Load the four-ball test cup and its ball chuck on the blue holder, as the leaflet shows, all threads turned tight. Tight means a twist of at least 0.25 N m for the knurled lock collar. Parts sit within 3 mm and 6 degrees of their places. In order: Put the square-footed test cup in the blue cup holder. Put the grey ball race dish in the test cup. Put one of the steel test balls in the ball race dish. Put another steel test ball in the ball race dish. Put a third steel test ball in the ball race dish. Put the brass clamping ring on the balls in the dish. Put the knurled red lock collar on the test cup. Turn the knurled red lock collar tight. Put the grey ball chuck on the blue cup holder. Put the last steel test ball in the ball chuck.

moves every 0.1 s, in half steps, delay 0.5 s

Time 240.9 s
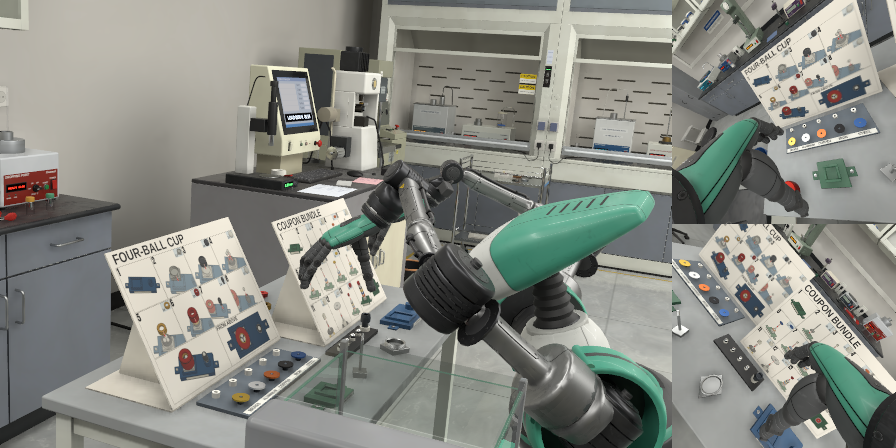C512 R544606669501600500400501505096t515488623i521606624m504606625r487607622l472604602e645590661 L511598574500600500600500496096t515512623i521394624m504394625r487393622l472396602e546573491

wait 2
Ri501500500r500489501l500498501
Ri502500500m501500500r500458494l502476507
Ri502500500m502500500r502437467l506446496
Rm502500500r503450448l507440468
Rl505463455
Rl501489465
Rl500500486
Ri500498501r500501495l500501494
R498508499t500506501i500491501m500494500
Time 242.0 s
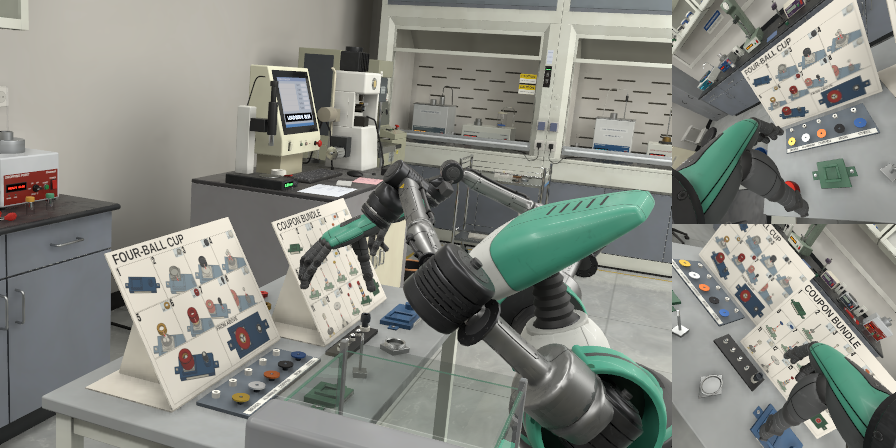C512 R544606669501600500400501505096t515488623i523605624m505606625r488561613l474576609e645590661 L511598574500600500600500496096t515512623i521394624m504394625r487393622l472396602e546573491

R494522499t500511501i500486501m500488500
R487540499500492500500t500512501i501488500m500488500
R484556497500482500500t500513500i501490500m500488500
R487568481500468500500t500507500i500496500m500490500
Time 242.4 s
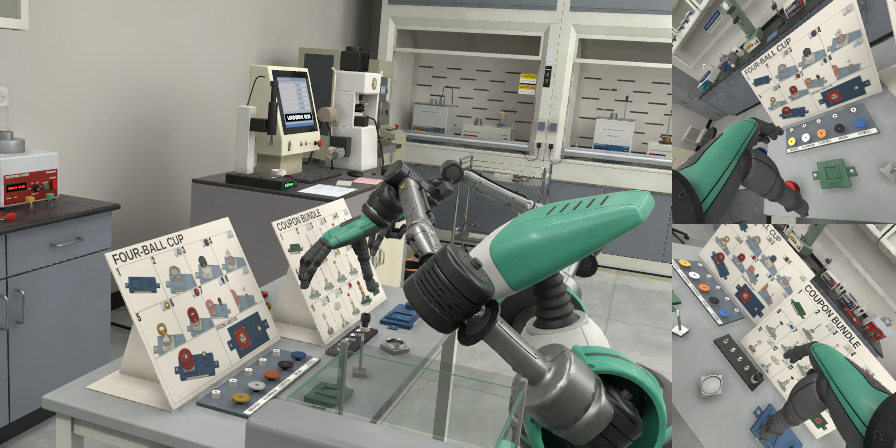C512 R544606669501600500400501505096t515488623i523606624m506606625r490539571l478538563e645590661 L511598574500600500600500496096t515512623i521394624m504394625r487393622l472396602e546573491

R495576463500458500500t500506500i500496500m500495500
R507576442500452500500t500502500i499500500m501500500
R520568430499450502500t500509500i500496500m500497500r500500499l500500499
R520560434499454502500t500502500i500499500m500498500l501500500
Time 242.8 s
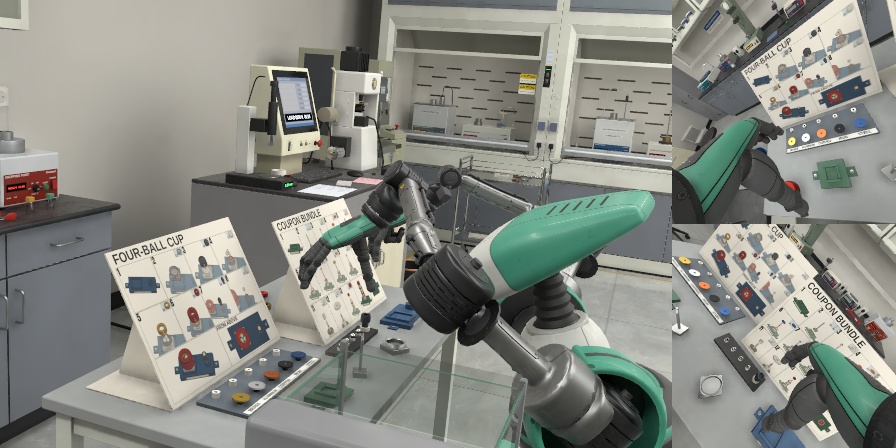C512 R543610669501600500400501503081t515498624i523592626m506596625r490540566l479539560e645591662 L511598574500600500600500496096t515512623i521394624m504394625r487393622l472396602e546573491

R516554448500462500500t500507500i500496500m500495500l500500499
R508546464500472500500t500498500i500501500m500499500l500500501
R504538478500482500500i500501500m500501500
R502526490500490500500t500496500r500500501
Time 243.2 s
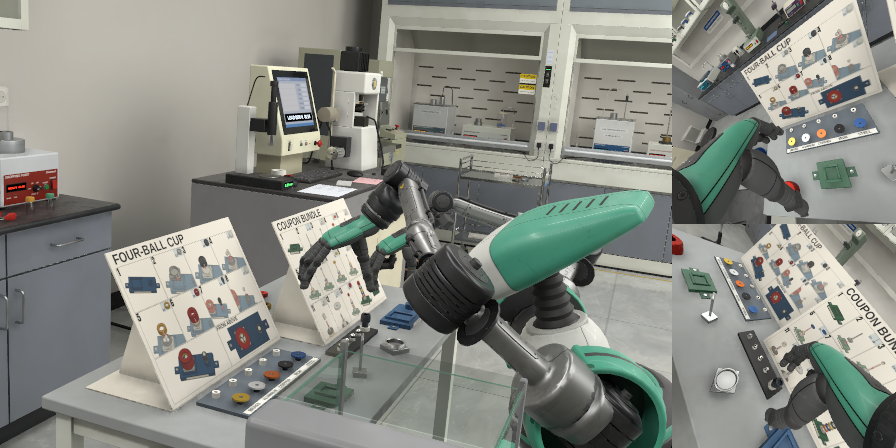C512 R542625662501600500403501476066t515506624i524586626m506587625r490540566l479539560e645598665 L511599575501600500600499496096t515512623i521394624m504394625r487393622l472396602e546573491

R503516495m500501500
R502508496
Rl500500499
hold
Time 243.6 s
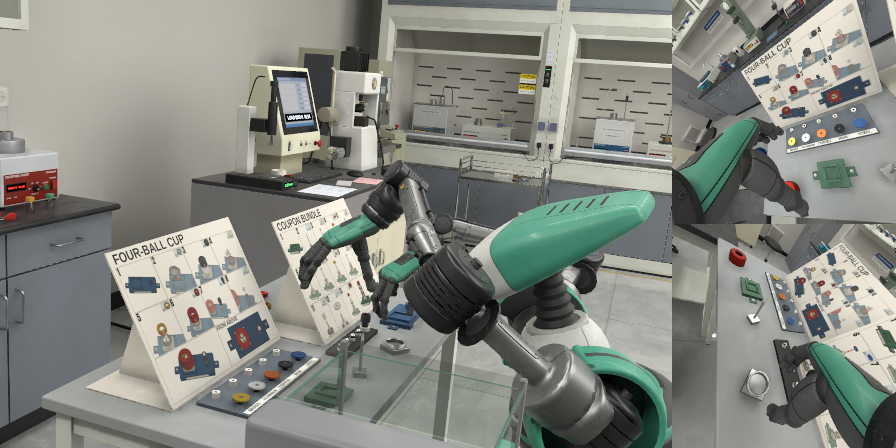C512 R545637651500600500414500450057t515512624i523584626m506584625r490540566l479539559e647603665 L511598574501600500600500496096t515512623i521394624m504394625r487393622l472396602e546573491

R500500500
hold
hold
hold
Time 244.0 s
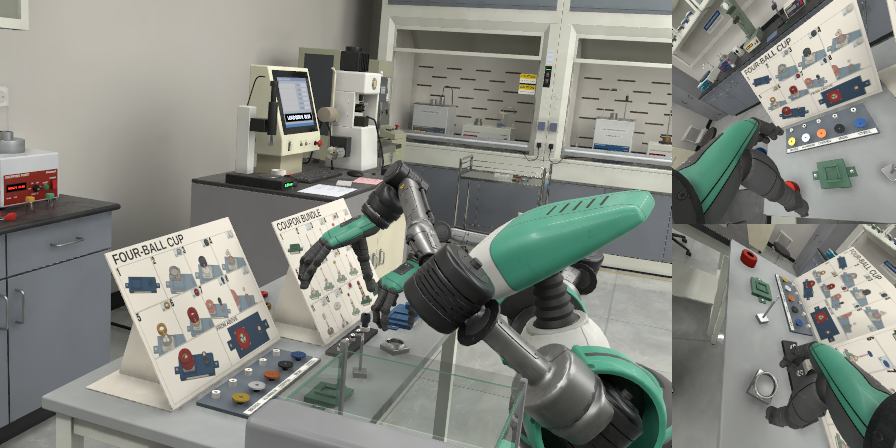C512 R545641649500600500416500446062t515508624i524585626m506585625r490540566l478539560e647604665 L511598574500600500600500496096t515512623i521394624m504394625r487393622l472396602e546573491

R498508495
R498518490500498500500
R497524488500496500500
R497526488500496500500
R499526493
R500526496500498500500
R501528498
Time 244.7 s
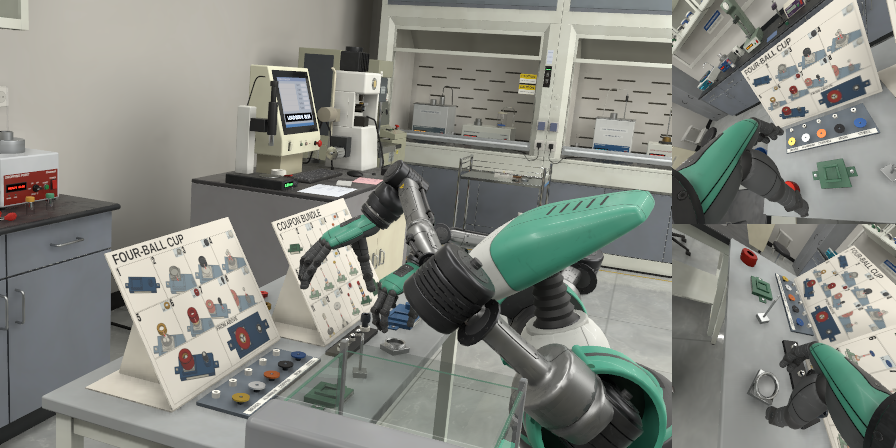C512 R545642648500600500416500446062t515508624i524585626m506585625r490540566l478539559e647604665 L511598574500600500600500496096t515512623i521394624m504394625r487393622l472396602e546573491

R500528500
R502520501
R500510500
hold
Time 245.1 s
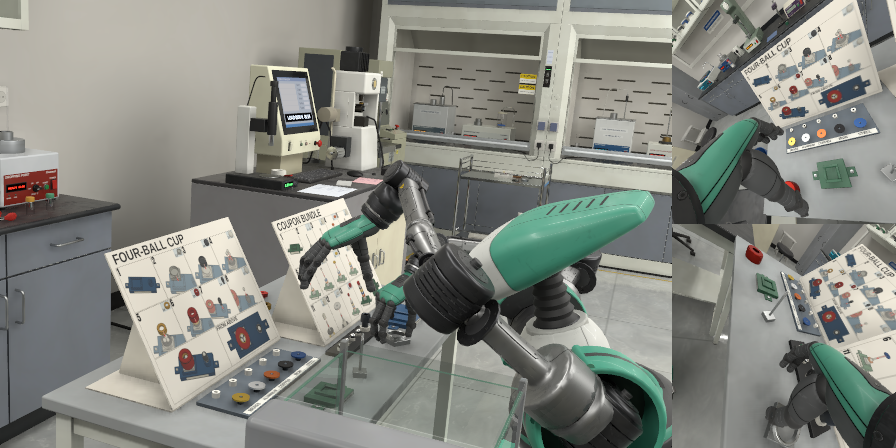C512 R545648647500600500417500444062t515508624i524585626m506585625r490540566l478539559e646604665 L511599574501600500600499496096t515512623i521394624m504394625r487393622l472396602e546573491

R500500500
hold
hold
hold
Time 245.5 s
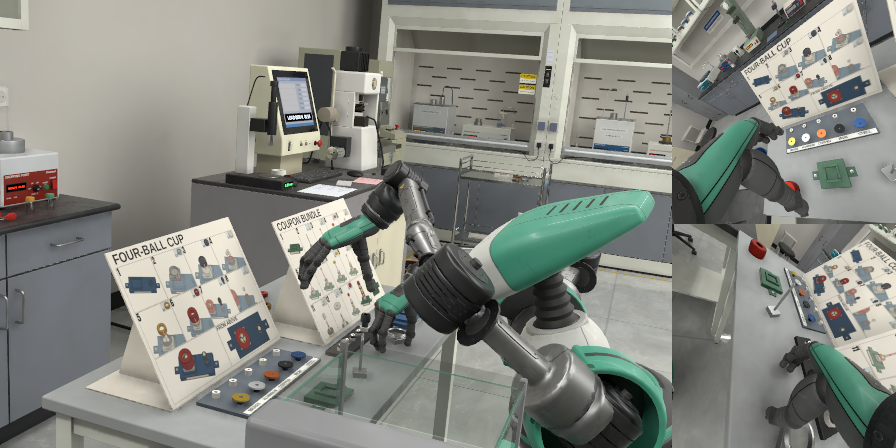C512 R545653646500600500418500443062t515508624i524585626m506585625r490540566l478539559e646604665 L511599575501600500600499496096t515512623i521394624m504394625r487393622l472396602e546573491

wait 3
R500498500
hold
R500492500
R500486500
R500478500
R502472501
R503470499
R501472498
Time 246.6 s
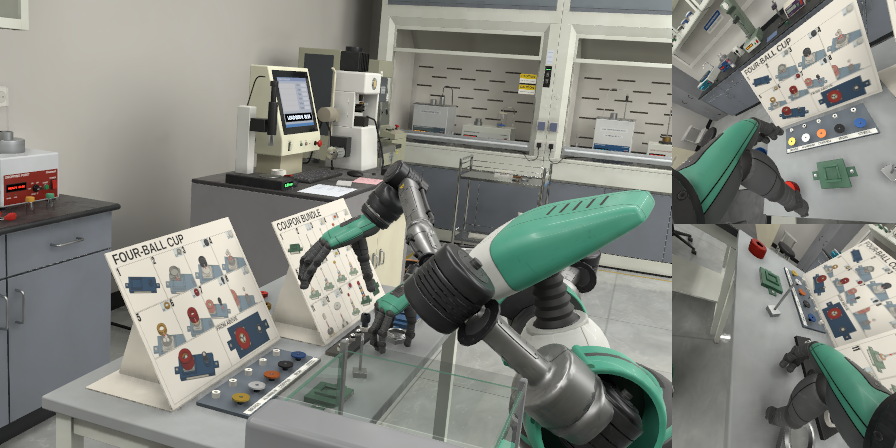C512 R545653647500600500418500443062t515508624i524585626m506585625r490540566l478539559e646604665 L511599574501600500600500496096t515512623i521394624m504394625r487393622l472396602e546573491

R501476498
R500482500
R500488500
R500492500
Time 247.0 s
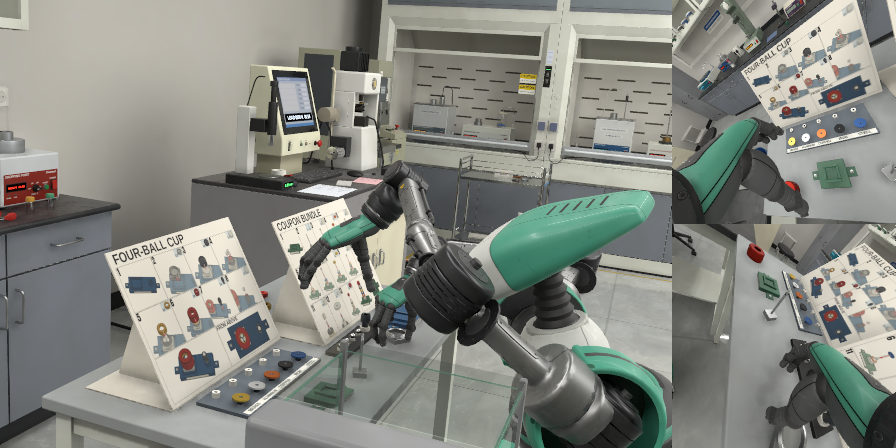C512 R545648647500600500418500443062t515508624i524585626m506585625r490540566l478539559e646604665 L511599574501600500600499496096t515512623i521394624m504394625r487393622l472396602e546573491

hold
hold
hold
hold
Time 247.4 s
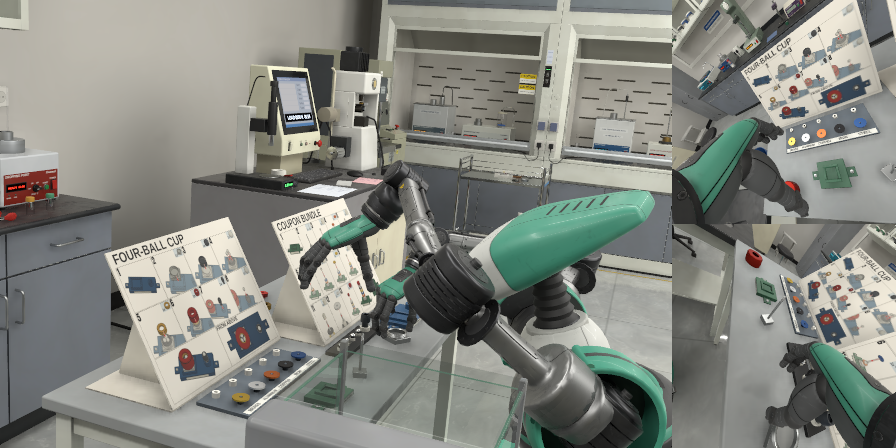C512 R545644647500600500418500443062t515508624i524585626m506585625r490540566l478539559e646604665 L511599574501600500600500496096t515512623i521394624m504394625r487393622l472396602e546573491

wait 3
R500486500
R501472503
R503458512
R505454527500498500500
R508468553500496500500
R512490574500496500500
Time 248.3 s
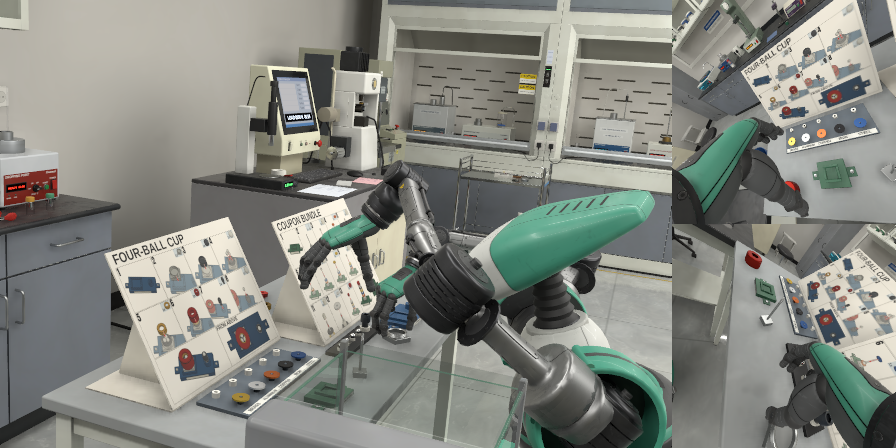C512 R545643647500600500418500443062t515508624i524585626m506585625r490540566l478539559e646604666 L511599574501600500600500496096t515512623i521394624m504394625r487393622l472396602e546573491

R511516571500496500500
R508530553
R503534530
R501528516502498501500 L501498498
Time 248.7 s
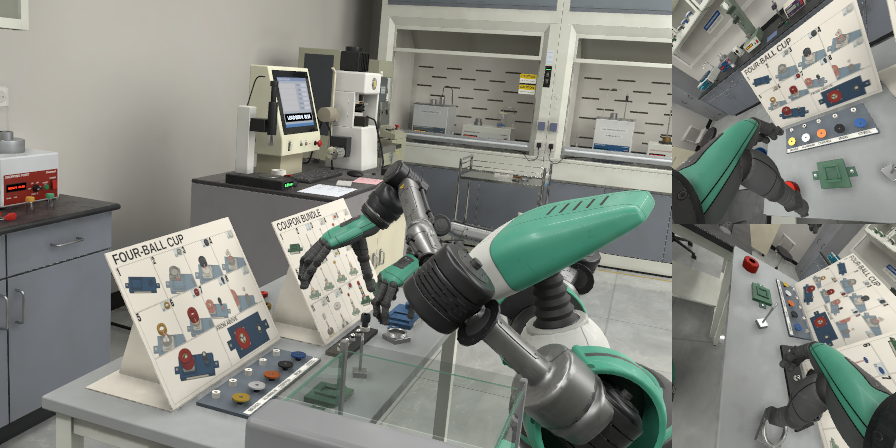C512 R545636649500600500418500443062t515508624i524585626m506585625r490540566l478539559e645604666 L511598574500600500600500496096t515512623i521394624m504394625r487393622l472396602e546573491

R501520507
R502512505
hold
R500502500
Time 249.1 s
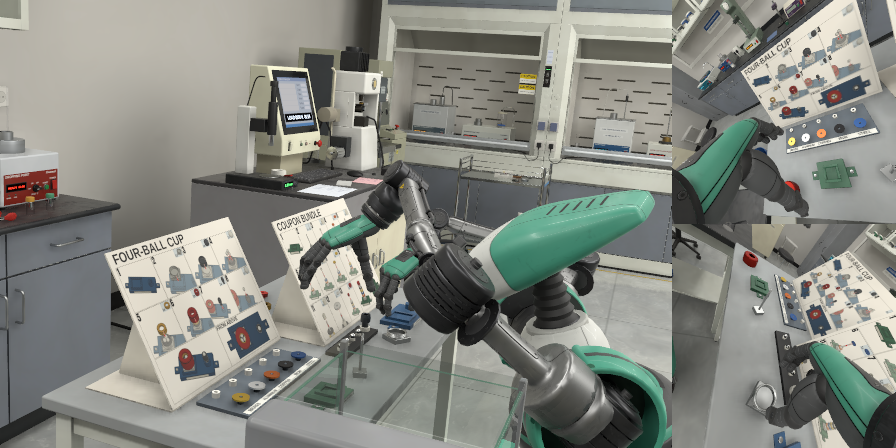C512 R547637662500600499419499441062t515508624i524585626m506585625r490540566l478539559e645605666 L511599575500600500600500496096t515512623i521394624m504394625r487393622l472396602e546573491

hold
hold
hold
hold
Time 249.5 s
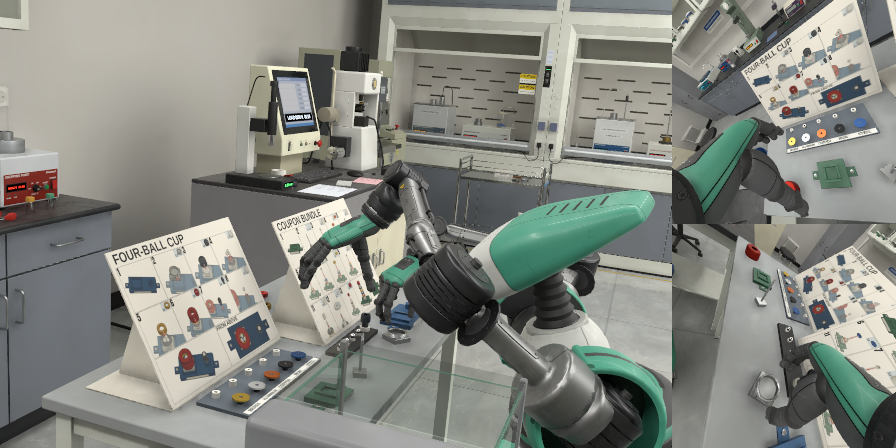C512 R547642665499600500420500440062t515508624i524585626m506585625r490540566l478539559e646606666 L511598574501600500600499496096t515512623i521394624m504394625r487393622l472396602e546573491

hold
R499506497500502500500
R498514495500504500500
R499518493499504497500
R499518493499504497500
R498522495
R501526498
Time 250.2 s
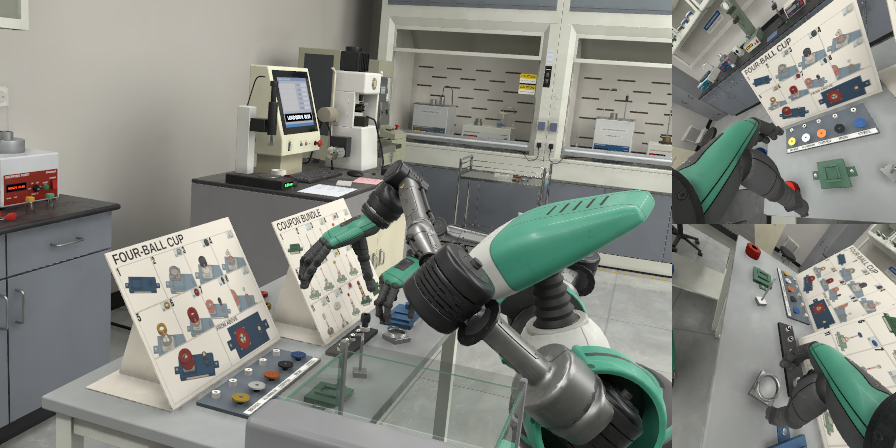C512 R547642665499600500420500440062t515508624i524585626m506585625r490540566l478539559e646606666 L511598574500600500600500496096t515512623i521394624m504394625r487393622l472396602e546573491

R501528498
R501528498
R500520500
R502510501
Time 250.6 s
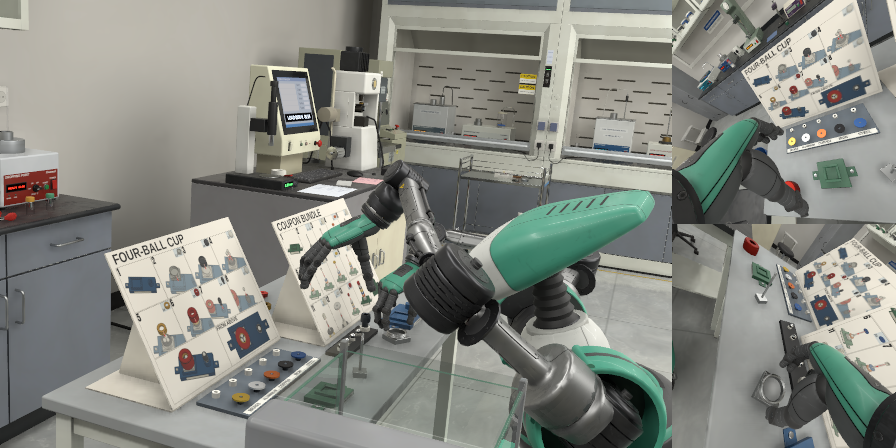C512 R547646664501600500418500443062t515508624i524585626m506585625r490540566l478539559e646605666 L511598574501600500600500496096t515512623i521394624m504394625r487393622l472396602e546573491

hold
R500500500
hold
hold
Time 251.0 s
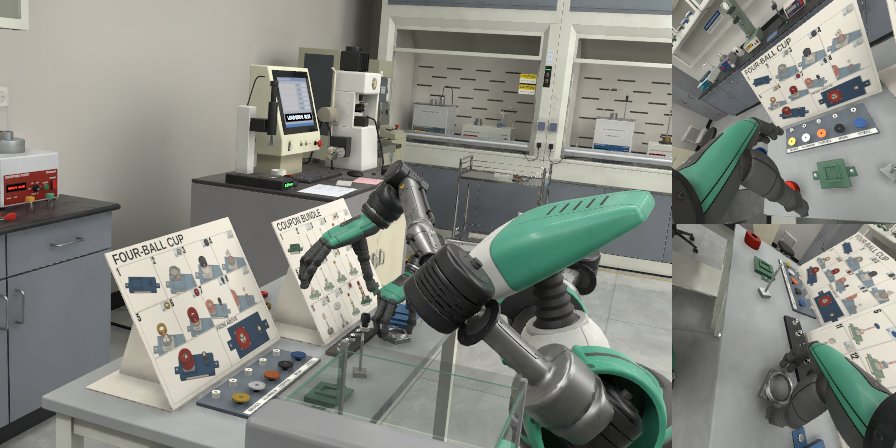C512 R547652663501600500418500443062t515508624i524585626m506585625r490540566l478539559e646605666 L511598574500600500600500496096t515512623i521394624m504394625r487393622l472396602e546573491

Rt500503500i500498500m500497500
Rt500505500i500496500m500495500
Ri500496500m500495500
Rt500504500i500495500m500495500
Rt500504500i500495500m500495500
Rt500504500i500495500m500495500
Rt500504500i500495500m500495500
